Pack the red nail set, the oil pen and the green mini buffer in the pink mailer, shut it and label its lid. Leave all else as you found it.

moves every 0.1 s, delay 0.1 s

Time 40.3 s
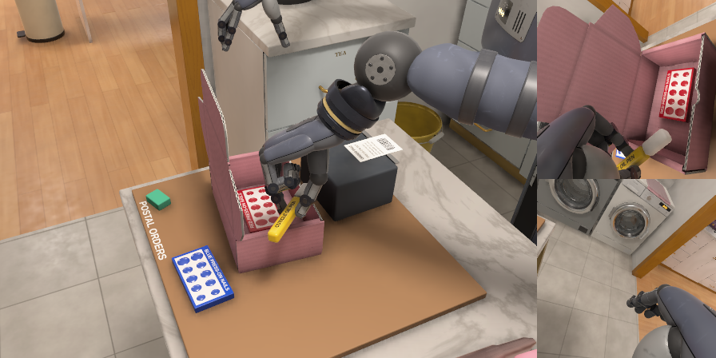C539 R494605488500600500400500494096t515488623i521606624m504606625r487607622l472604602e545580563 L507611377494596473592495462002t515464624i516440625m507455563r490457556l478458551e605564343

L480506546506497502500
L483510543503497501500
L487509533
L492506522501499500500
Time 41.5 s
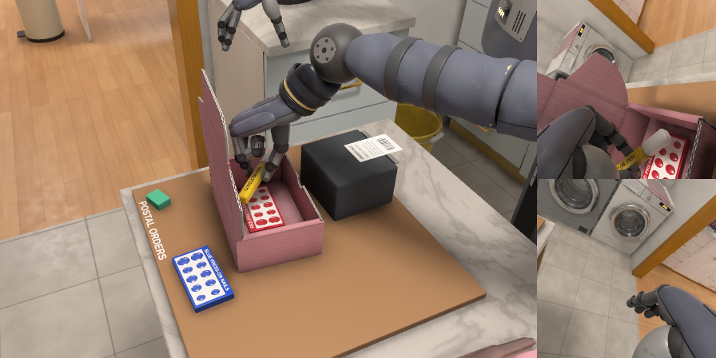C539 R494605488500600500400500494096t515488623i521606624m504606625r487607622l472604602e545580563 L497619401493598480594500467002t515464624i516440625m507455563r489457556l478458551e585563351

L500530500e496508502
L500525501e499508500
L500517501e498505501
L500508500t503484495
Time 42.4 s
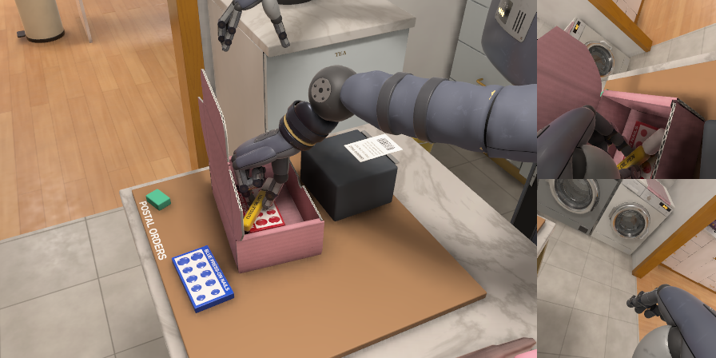C539 R494605488500600500400500494096t515488623i521606624m504606625r487607622l472604602e545580563 L497631401493598481594500467002t516464624i516440625m507455563r489457556l478458551e584567352

L500498500t500501500i500499500
L500496500t500502500i500498500
L500488500t500503500i500497500
L501478499t500504500i500496500
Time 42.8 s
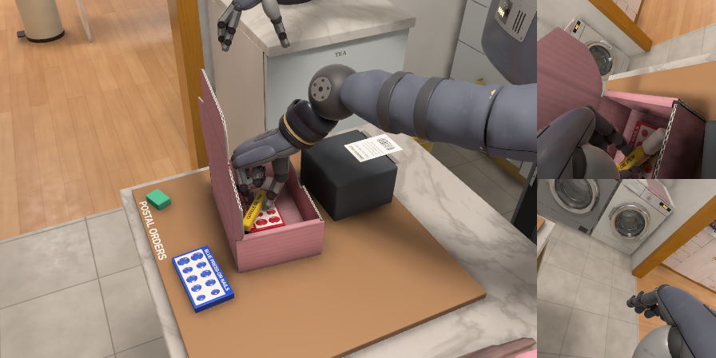C539 R494605488500600500400500494096t515488623i521606624m504606625r487607622l472604602e545580563 L497630401494598480594500467005t516466624i516437625m507455563r489457556l478458551e584567352

L507470490503499501500t500508500i500494500m500502503r500502504l501502503
L512468480506500501500i500496500m500500506r500501503l500501503
L516477471506505499500m500500506r500502507l501502505
L516489467504511497500i499499500m500500506r500501504l500501503
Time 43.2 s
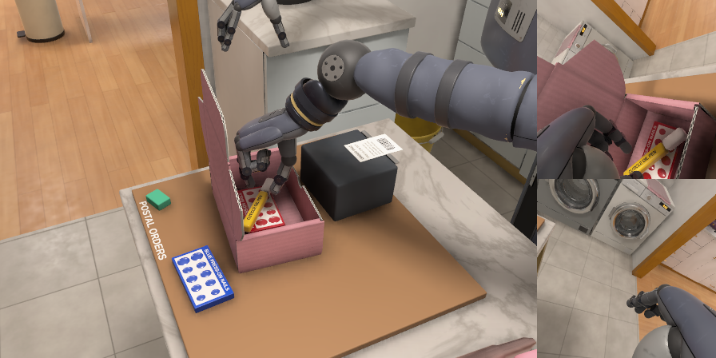C539 R494605488500600500400500494096t515488623i521606624m504606625r487607622l472604602e545580563 L500619397492599485595502467014t516473624i516432625m507456566r490458558l478460553e591565348

L511496473501515496500m500501505l500500502
L506498481498517495500r500500502l500500502
L503498485496518495500
L502498487495518495500m499500502r500500502
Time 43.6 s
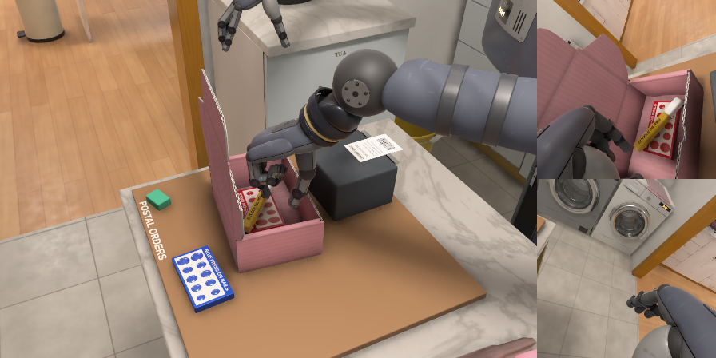C539 R494605488500600500400500494096t515488623i521606624m504606625r487607622l472604602e545580563 L505616385495599488586498449016t515474624i515431625m507457572r490459563l478460556e600565344

L503498488496517495500r500500502l501500502
L503498488498518496500e493497503
L501499490501518497500
L500499493503518497500r500501501
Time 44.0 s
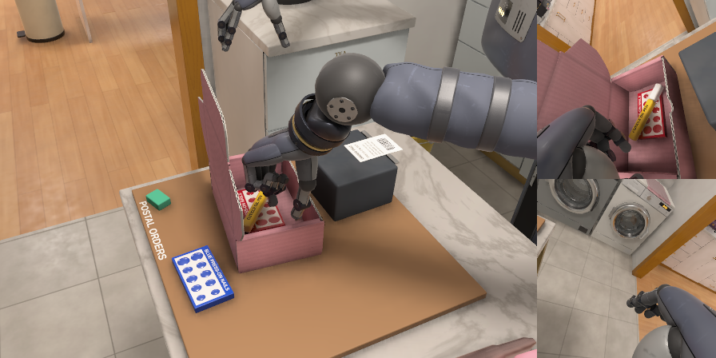C539 R494605488500600500400500494096t515488623i521606624m504606625r487607622l472604602e545580563 L507615379498599484568490428016t515475624i515431625m506457574r490459565l478461559e597565345

L501501495505518498500
L500500496506517498500
L500500495506516498500
L500500497506514498500
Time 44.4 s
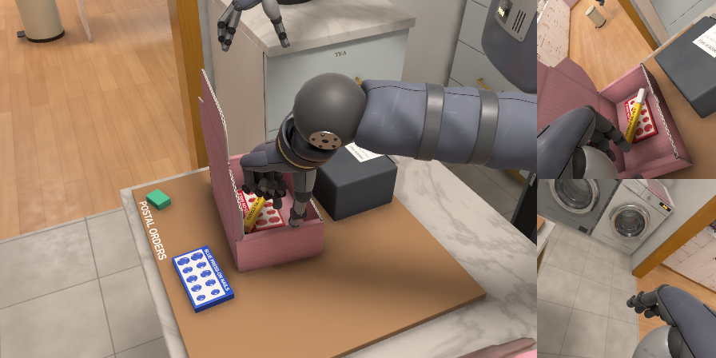C539 R494605488500600500400500494096t515488623i521606624m504606625r487607622l472604602e545580563 L507615377498600492546494411016t515475624i515431625m506457574r490460566l479460559e593566347

L500501498505511499500
L499501499503508499500
L500500499
L500500500501501500500
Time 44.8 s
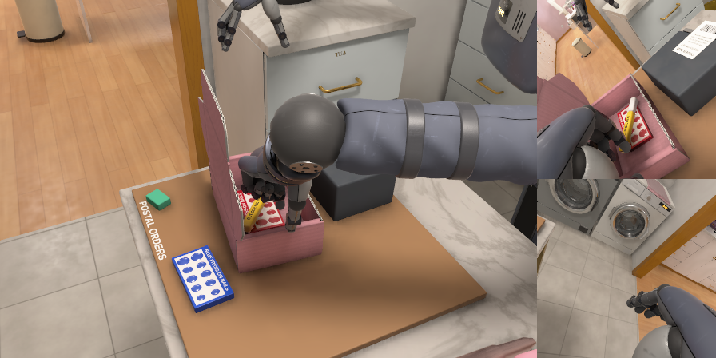C539 R494605488500600500400500494096t515488623i521606624m504606625r487607622l472604602e545580563 L506615376500600500529500404016t515475624i515431625m506457574r490460566l479460559e588568349

hold
hold
L501509499499500500500
L502519499498499499500
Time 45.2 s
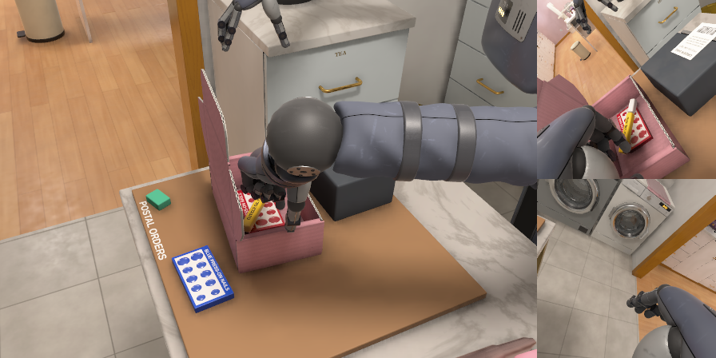C539 R494605488500600500400500494096t515488623i521606624m504606625r487607622l472604602e545580563 L507615376500600501529501404016t515475624i515431625m506457574r490460566l479460559e588568349

L501521499e500503499
L500517500500500500500
L500510501
hold
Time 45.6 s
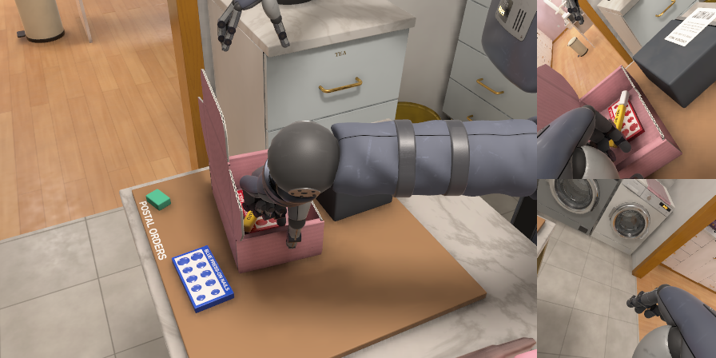C539 R494605488500600500400500494096t515488623i521606624m504606625r487607622l472604602e545580563 L507624376501600499529499404016t515475624i515431625m506457574r490460566l479460559e588570349

L500499500
hold
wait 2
Lt499495500i500505500
hold
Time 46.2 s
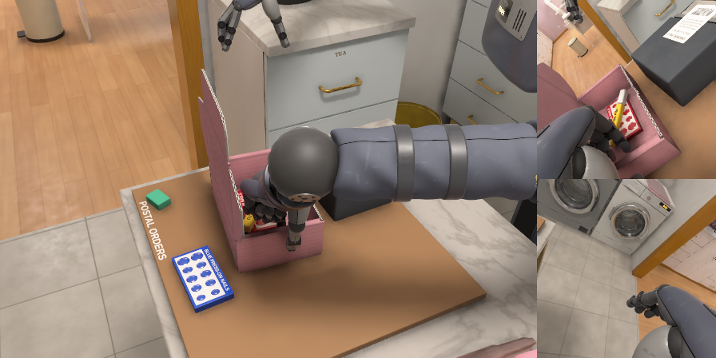C539 R494605488500600500400500494096t515488623i521606624m504606625r487607622l472604602e545580563 L507624376500600499529499404016t515474624i515431625m506457574r490460566l479460559e588570349

Li500505500
Lt500496500i500505500
Lt500496500i500505500
Lt500496500i500505500
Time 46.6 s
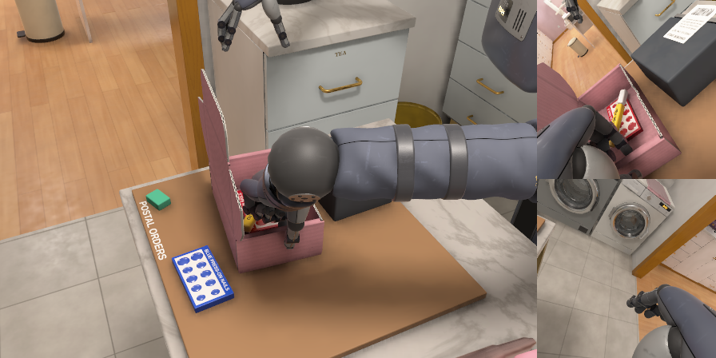C539 R494605488500600500400500494096t515488623i521606624m504606625r487607622l472604602e545580563 L507624376500600499529499404007t515469624i515437626m506457574r490460566l479460559e588570349

Lt500496500i501506500
Lt500496500i501505500
Lt500496500i501506500
Lt500499500i500502500
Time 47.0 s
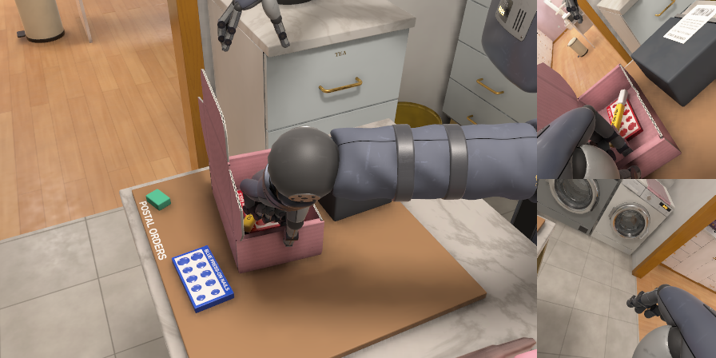C539 R494605488500600500400500494096t515488623i521606624m504606625r487607622l472604602e545580563 L507624376500600499529499404000t515465625i516442626m506457574r490460566l479460559e588570349

Lt501494498i501508497m500500499r500500499
Lt501487495i502514494m501500497r500500497l500500498
Lt502482493i503518492
Li503516493m500500497r500500497l501500497
L504499495500498500500i503517494m500500497r500500497
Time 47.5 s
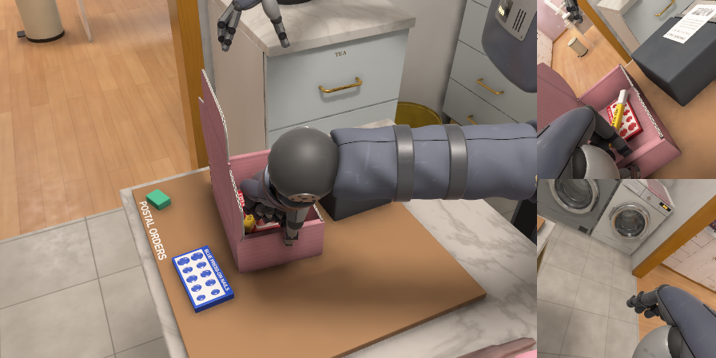C539 R494605488500600500400500494096t515488623i521606624m504606625r487607622l472604602e545580563 L507624376500600499529499404000t515464624i516444625m506457572r490460564l478460558e588570349

L510499487500496500500m500500497l501499498
L515499479500494500500i503517493m500500497r500500497l500500498
L517499474500492500500
L518500473500492500500m500500497r500499497l500500498
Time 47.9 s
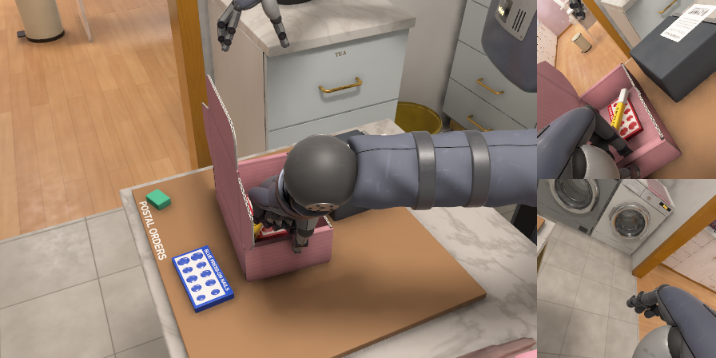C539 R494605488500600500400500494096t515488623i521606624m504606625r487607622l472604602e545580563 L511624370500600499534499406000t515463624i516444626m506457569r490460561l479460555e594570347

L519500473500492500500
L519500474500493500500m500500497r500499498l500499498
L519499474500493500500
L520499475500493500500m500499498r500499498l500499498
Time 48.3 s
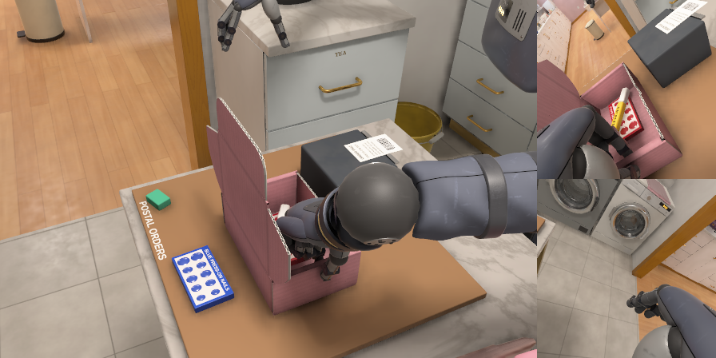C539 R494605488500600500400500494096t515488623i521606624m504606625r487607622l472604602e545580563 L519624358500600500546500411000t515464624i516445625m506456566r490459558l478460553e605571342

L522500476500493500500
L525500479500494500500
L528500483500494500500m500499499r500498499
L529499489500495500500
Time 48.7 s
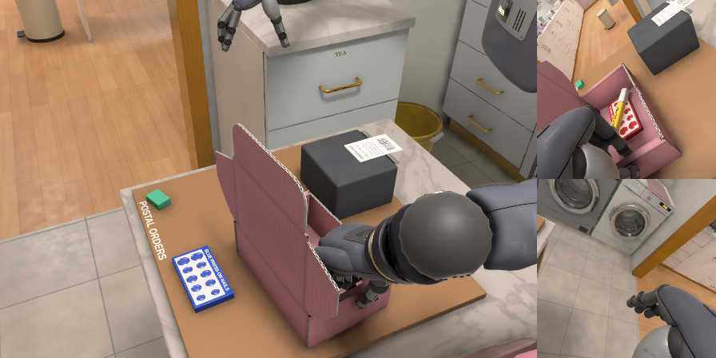C539 R494605488500600500400500494096t515488623i521606624m504606625r487607622l472604602e545580563 L529624348500600500555500416000t515464624i516445625m506455564r490459556l478459551e616570340

L531499495500495499500
L532499502500496499500
L531500508500497500500e535501501
Re500502499 L527500511500497500500e532504502
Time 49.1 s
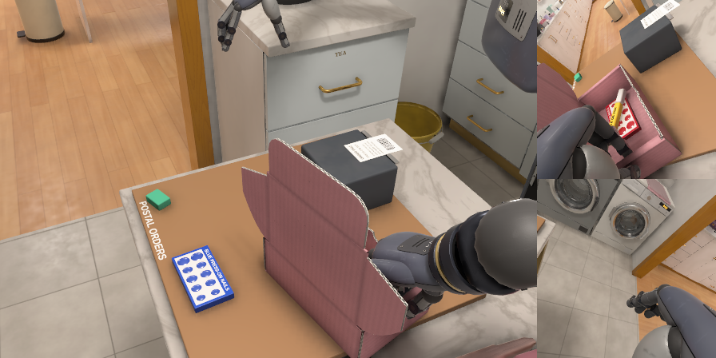C539 R494605488500600500400500494096t515488623i521606624m504606625r487607622l472604602e545580563 L543624346501600500561499421000t515464624i516444625m506454563r490457556l478459551e631569339

L523499510500497500500
L515499507
hold
hold
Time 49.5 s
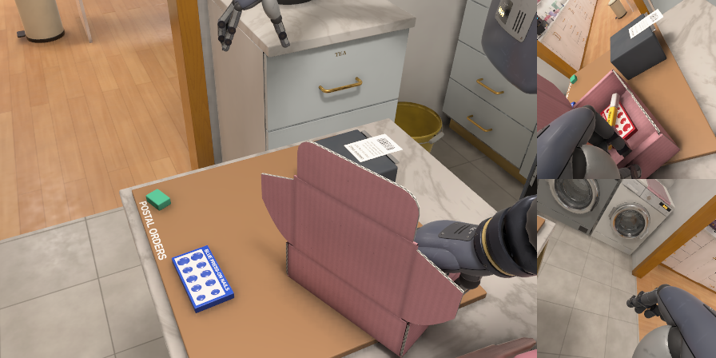C539 R494605488500600500400500494096t515488623i521606624m504606625r487607622l472604602e545580563 L553624350500600499564500423000t516464624i516444625m506454563r490457556l478459551e643570340

hold
Rm500499500
Ri498500500m500485500r500492501l500499501
Ri496500500m500453485r500462496l502480507
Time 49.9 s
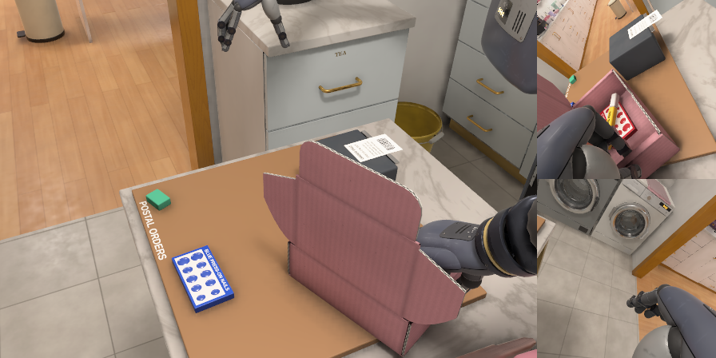C539 R494605488500600500400500494096t515488623i521606624m504606625r487607622l472604602e545580563 L553624350500600500564500423000t516464624i516444625m506454563r490457556l478459551e643570340

Ri495500500m501445465r502437471l505448498
Rm502457453r502446450l507437471
Ri498500500m502482464r502473451l505458452
Rr501495472
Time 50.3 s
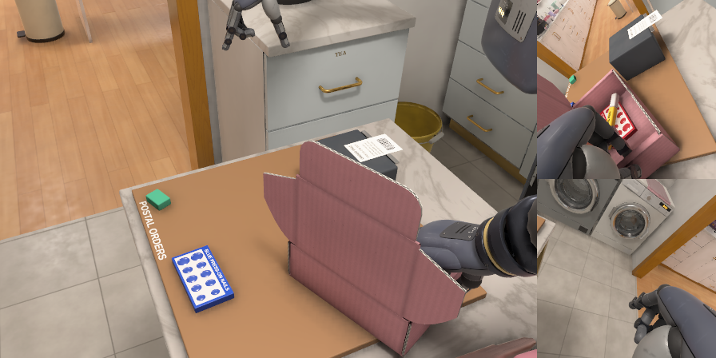C539 R494605488500600500400500494074t515488623i516605624m505549593r489545595l477553600e545580563 L553624350500600500564500423000t516464624i516444625m506454563r490457556l478459551e643570340

Rm501499494l500500482
Lt499483494
R498499496500499500500t500508501i500492501r500500498l501500498 Lt500491497i502508497
R495497488500498500500t500512501i500489501 L501499500t501500500i500501500
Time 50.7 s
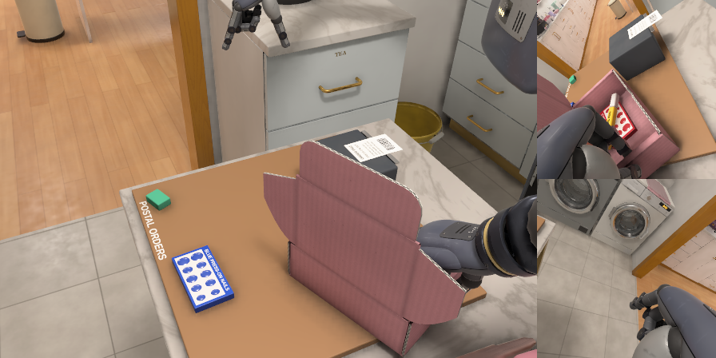C539 R494605488500600500400500494072t515488623i516605624m506544575r490540567l478539561e545580563 L553624350500600500564500423000t516464624i516444625m506454563r490457556l478459551e643570340

R492495477500496500500t500513501i500488501r500500499 L500498500t500502500i500499500
R488494468500494500500t500512500i500487500 L500498500t500503500i499498500
R486493463500493500500t500513500i500486500 L500493500t500503500i500497500
R485492460500492501500t500513500i500487500 L501483500t499508500i499491500m500500502r500501502l500501501
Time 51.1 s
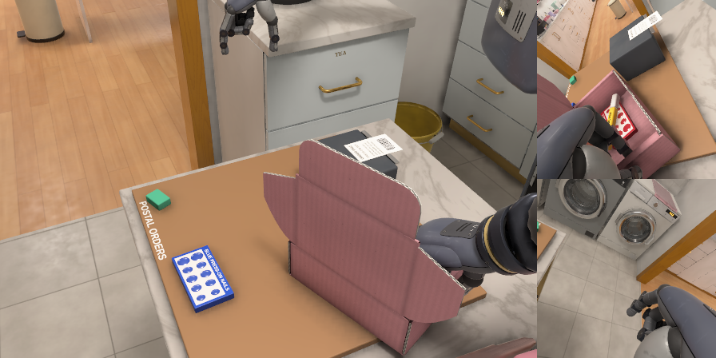C539 R490603479501600500401501488050t515502624i516591625m507544575r490540566l479539560e542578554 L553623350500600500564500423003t516466624i516442626m507454563r490457556l478459551e643570340

R485491461500492501500t500502500i500498500 L504472500503498499500t499508500i499490500m500502506r500503503l501503503
R486491464500493501500t500512499i500489499m500500498r500500499l500500499 L509463501509494499500t499506500m500501504r500501505l501502505
R489494471499495501500t500501500i500497500m500499500r500501500 L513458502513492499500m500501507r500501503l501501503
R492496480499497500500t500503500i500496500r500501500 L516459502515491498500r499499505l500500502
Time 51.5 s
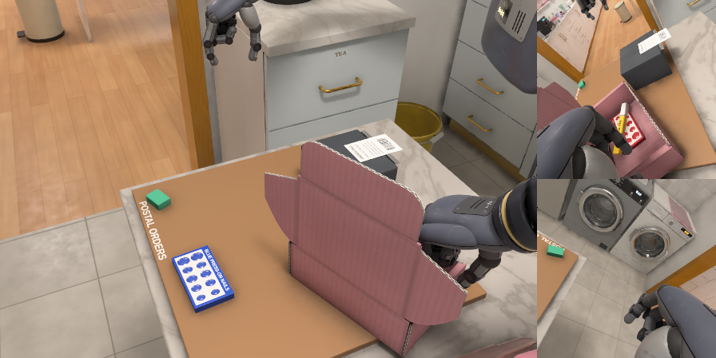C539 R484600461500600501403501477035t515512624i516580625m507544574r490540566l479539560e539574538 L555612350501600506567504426014t515474624i515433626m507456568r490459559l479461554e645570341

R495497489500498500500t500506500i500494500 L517460502516490498500m500500505r500501505l500499503
R498498496t501520496i502480496m500500497r500500498l500501498 L517461502516490498500r500501505
Rt500503500i500497500m500501500r500499500l500500501 L516462501515489498500l500499503e512507504
Rt500495501i499508501l500500501 L513464499515489498500m500500501l500500502e510506503
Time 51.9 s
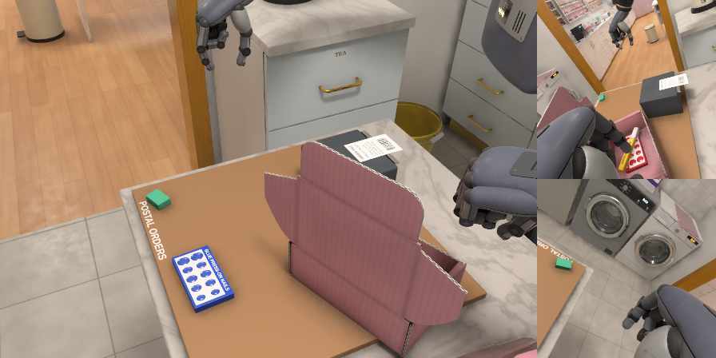C539 R481598455501600500404501473018t515522624i516568624m507543574r490541565l479539559e539572532 L562593352500596529577518439016t515475624i515432626m507456573r490460565l478460558e652571342

L508468496514488497500
L503472492512486497500
R500501500 L497477488511485497500l501501500
L492481485509484496500
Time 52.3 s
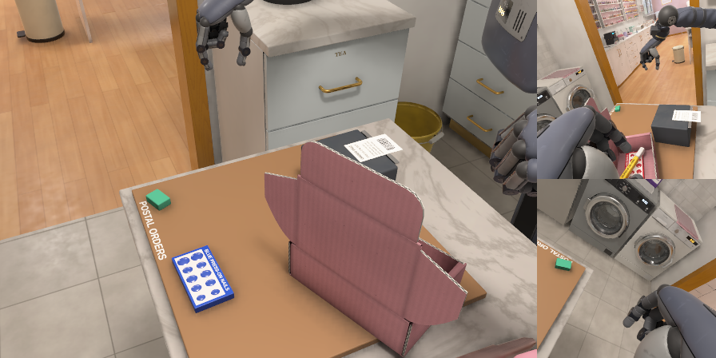C539 R482598455500600500404500473027t515518625i515576625m507544574r490540566l478539560e539572532 L566578351495588548588526461016t515475624i515432626m507456574r490460566l478460559e655572344

L487485482507483496500
L483489480506482496500
L481493478505483495500
L480496477504483495500
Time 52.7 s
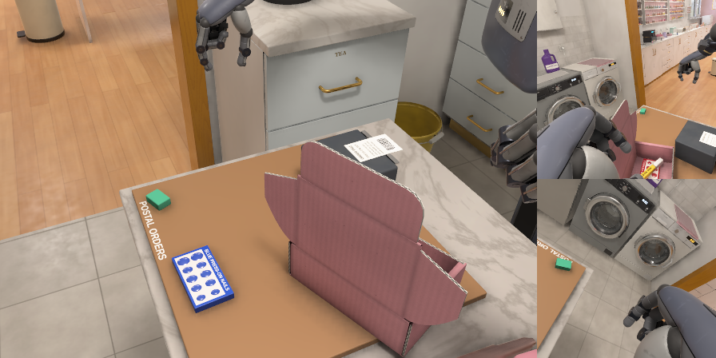C539 R482599455500600500404500473027t515518625i515576625m507544574r490540566l478539560e539572532 L560571343487582556596524488016t515475624i515432626m507456574r490460566l479461559e654571343

L480500477503482495500
L482505478504482495500
L486512479505482496500
L490521481506483496500
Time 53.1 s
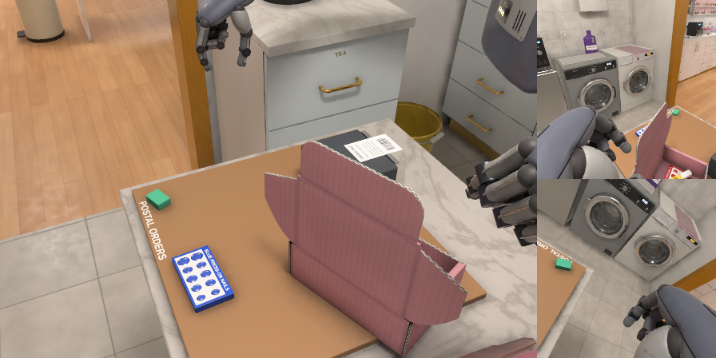C539 R482599455500600500404500473027t515518625i515576625m507544574r490540566l478539560e539572532 L551571333478579557597516516016t515475624i515432626m507456574r490460566l479461559e650569342

L497531484508484496500
L504543488509486497500
L509549491509488498500e521505506
Re501501500 L512549493509489498500e519507507
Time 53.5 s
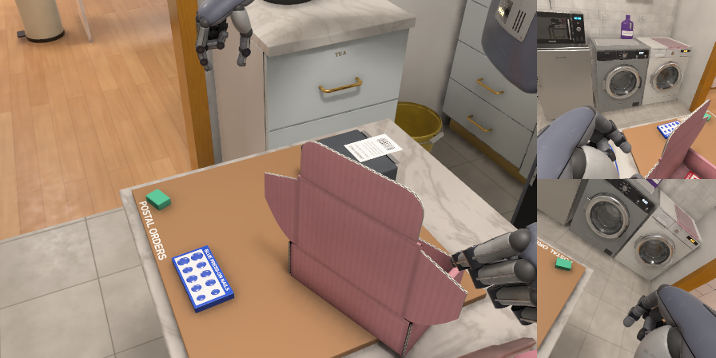C539 R481599455500600500404500473027t515518625i515576625m507544574r490540566l478539560e539572532 L549585325468574560591507540016t515475624i515432626m507456574r490460566l479461559e655569343

L511541496507492499500
L508530498505495499500
L504518498503496499500
L501507499
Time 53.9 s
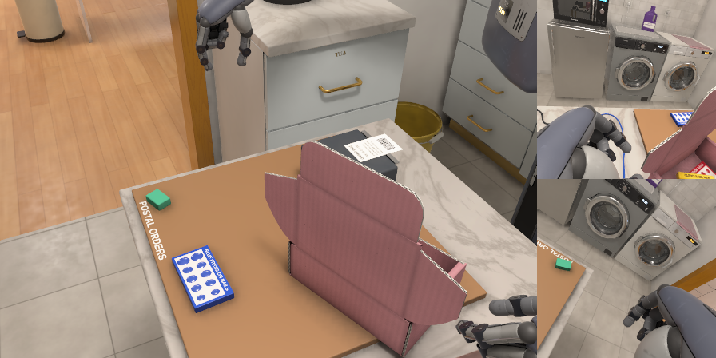C539 R482598455500600500404500473027t515518625i515576625m507544574r490540566l478539560e539572532 L554603323462567563586500552016t515475624i515432626m507456574r490460566l479461559e661571346

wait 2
L500499501
hold
R500500501
R500500502 L499499501500501500500 B500500501
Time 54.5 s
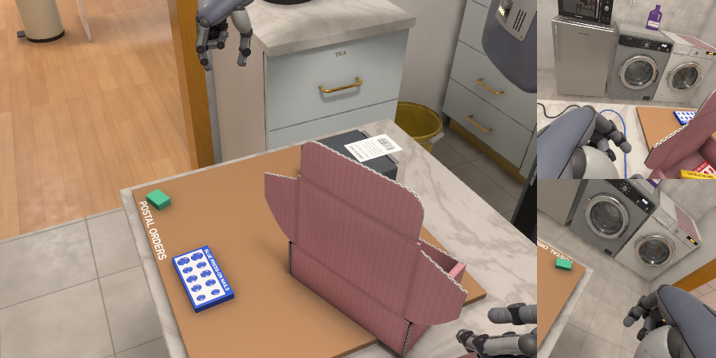C539 R482599455500600500404500473027t515518625i515576625m507544574r490540566l478539560e539572532 L554605323461567563585499553016t515475624i515432626m507456574r490460566l479461559e662571346

B500500503
R500499502 L498500501 B500500504
R499499503 L497500501 B500500505
R499500504500501500500 L496500503 B500500507
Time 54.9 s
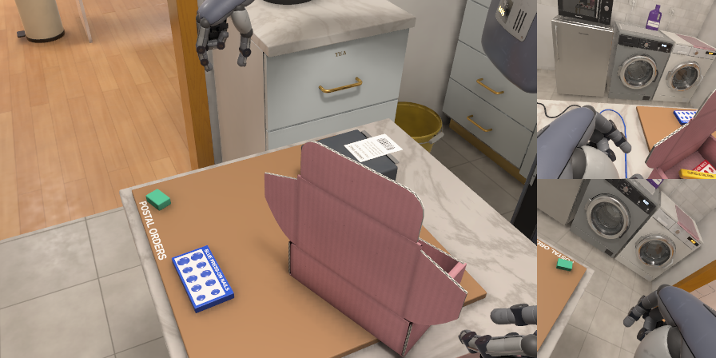C539 R482598455500600500404500473027t515518625i515576625m507544574r490540566l478539560e539572532 L554604323461567563585499553016t515475624i515432626m507456574r490460566l479461559e662571346

R499500505 L495500504500501500500 B500500508
R500500507500501500500 L494500504 B500500509
R499500509500502500500 L492499504500502500500 B500500510
R499500510500502500500 L491499505 B500500511
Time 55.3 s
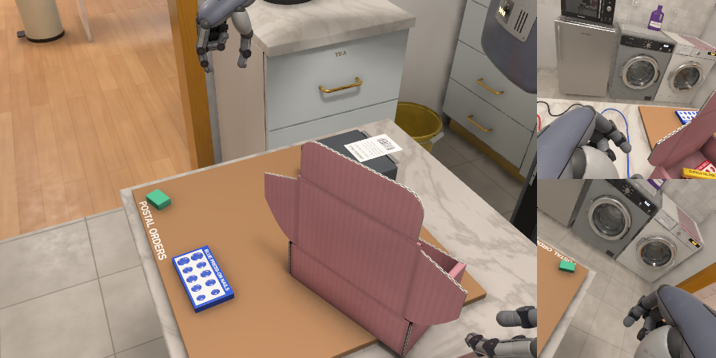C539 R482598453500600500404500472027t515518625i515576625m507544574r490540566l478539560e537572531 L556604322460567563584499554016t515475624i515432626m507456574r490460566l479461559e664571346

R498500511500502500500 L489500506500502500500 B500500512
R498500513500502500500 L488500507500502500500 B500500513
R499500514500502500500 L487500508500502500500 B500500514
R499500515500503500500e500505509 L486500509500503500500 B500500515
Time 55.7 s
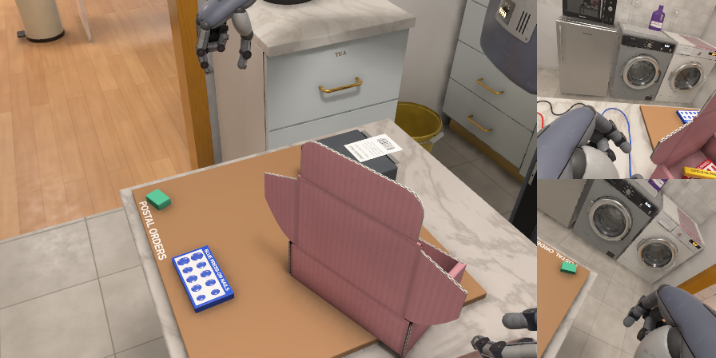C539 R482598452500600500404500471027t515518625i515576625m507544574r490540566l478539560e536572531 L557604321460567563584499555016t515475624i515432626m507456574r490460566l479461559e665571345

R498500516500503500500 L485500509500503500500 B501500516
R497500516500503500500 L484500509500503500500 B501500517
R496500518500503500500 L483500509499503500500 B500500519
R498500519500503500500 L482499510500503500500 B500500519
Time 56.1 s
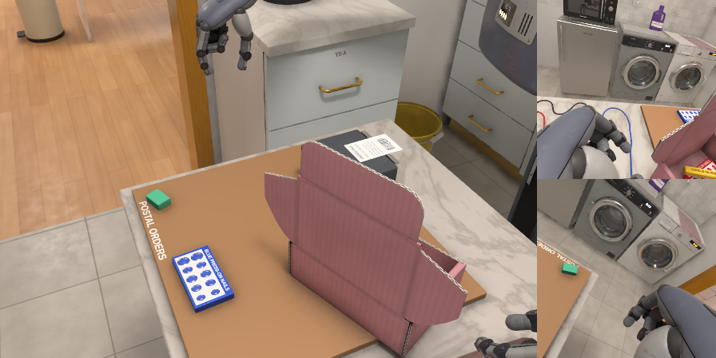C539 R482599451500600500404500471027t515518625i515576625m507544574r490540566l478539560e533574531 L558605321460567563584499555016t515475624i515432626m507456574r490460566l479461559e666571344

R498499520500504500500 L482499511500503500500 B500500519
R497499522500504500500 L479500512500504500500 B500500520
R496500522500504500500 L478500513500504501500 B500500521
R496500522500504500500 L478500513500504501500 B500500521
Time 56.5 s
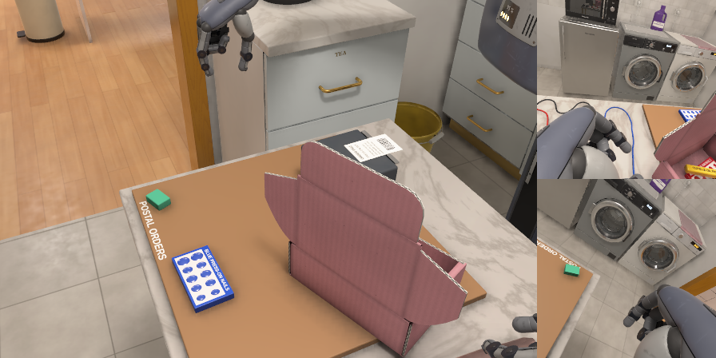C539 R482598450500600500405500470027t515518625i515576625m507544574r490540566l478539560e530574532 L559604320459567562583499555016t515475624i515432626m507456574r490460566l479461559e668570343

R497500524500504500500 L477499513500504500500 B500500522
R497500525500504500500 L477499513500504500500 B500500523
R497500524500504499500 L476500513500504500500 B501500523
R497500524500504499500 L476500514500504500500 B501500523
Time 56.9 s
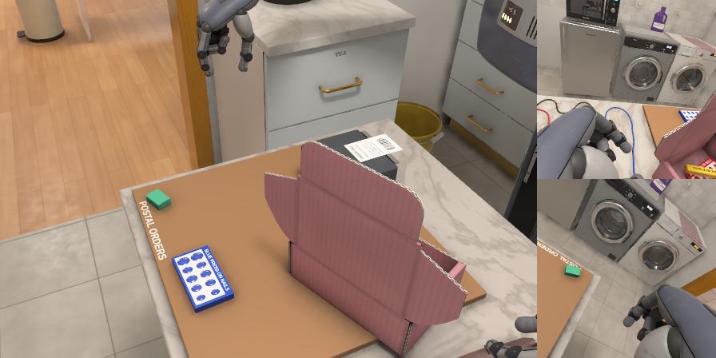C539 R483598450500600500405500470027t515518625i515576625m507544574r490540566l478539560e527575532 L560604320459567562583499556016t515475624i515432626m507456574r490460566l479461559e670570342

R496500526500505500500 L475500514500504500500 B500500524
R496500526501505500500 L475500514500505500500 B500500525
R497499527500505500500e503505519 L475499514500505500500 B500500524
R496500527500505500500 L473500514499504500500 B500500524
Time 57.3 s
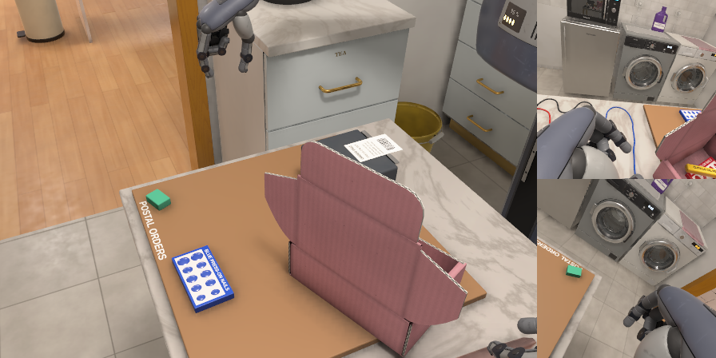C539 R483598449500600500405500470027t515518625i515576625m507544574r490540566l478539560e523575532 L560604320459567562583499556016t515475624i515432626m507456574r490460566l479461559e670570341

R495501528500505500500 L473500515499504500500 B500500524
R495500528500505500500 L473500516500505500500 B500500524
R496499527500504500500 L474500515500505500500 B500500524
R497499526501504500500 L474499515500505500500 B501500524
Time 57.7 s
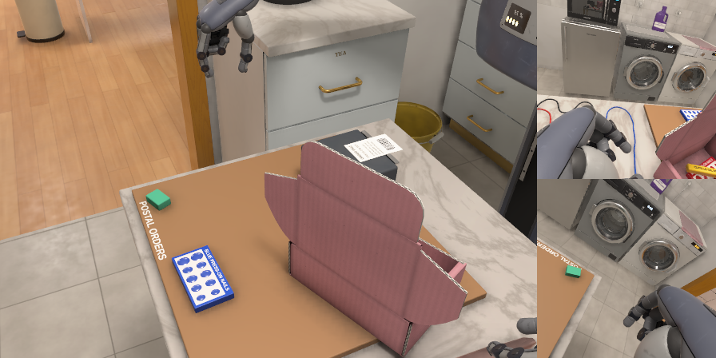C539 R482599449500600499405500470027t515518625i515576625m507544574r490540566l478539560e521577532 L560605320459567562583499556016t515475624i515432626m507456574r490460566l479461559e671570340

R497500526501505500500 L474499514500505500500 B501500524
R496501527500505500500 L473500514500504500500 B500500524
R495500527500505499500 L474501514500504500500 B500500524
R496499527500505499500 L475500515500505500500 B500500523
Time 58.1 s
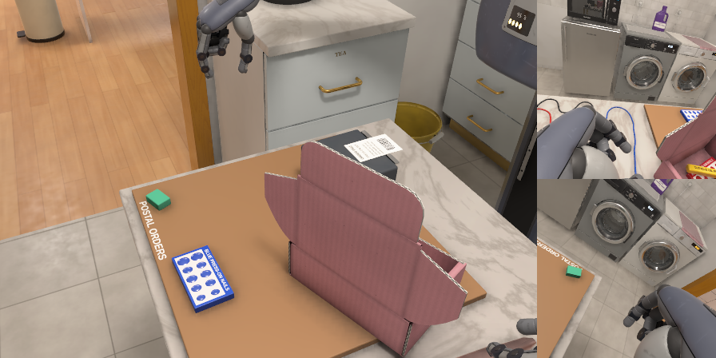C539 R483599449500600500405500469027t515518625i515576625m507544574r490540566l478539560e518577533 L560605320459567562583499556016t515475624i515432626m507456574r490460566l479461559e671570340

R496500526500505500500 L474499515500505500500 B500500522
R496501526500504500500 L474499514500504501500e478498497 B500500521
R496500526500504500500 L475500514500504501500e478498497 B500500521
R497499525500504500500 L477500513500504500500e479499498 B500500521
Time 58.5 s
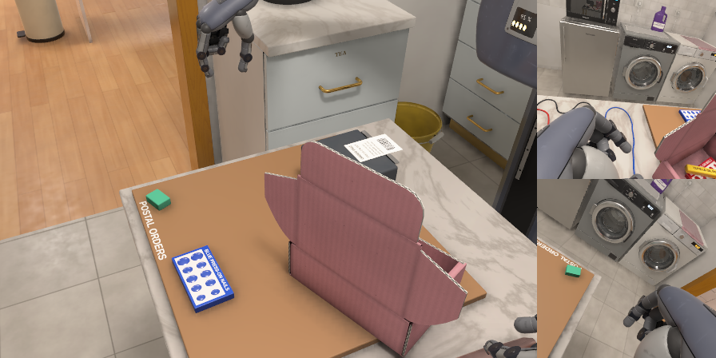C539 R482599450500600500405500470027t515518625i515576625m507544574r490540566l478539560e516577533 L559604320459567562583499556016t515475624i515432626m507456574r490460566l479461559e670570340

R497499523500504500500 L478499513500504500500e479500500 B500500520
R497499522500504500500 L478499512500504500500e479499499 B500500519
R497500522501504500500 L478500512500504500500 B500500518
R496501522501504500500 L479501512500504500500 B501500518
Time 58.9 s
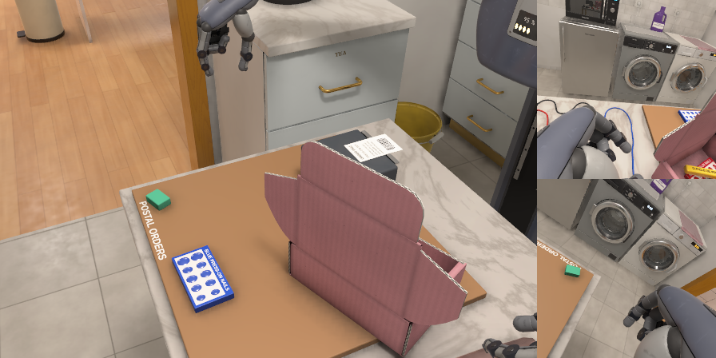C539 R483598450500600500405500470027t515518625i515576625m507544574r490540566l478539560e515577534 L559604320459567562583499555016t515475624i515432626m507456574r490460566l479461559e669570341

R496501521500504500500 L480501512500503500500 B501500517
R497500519500504500500 L481500510500503500500 B500500516
R498499519500503500500 L482499510500503500500 B500500515
R498499519500503500500 L483499510500503500500 B500500514
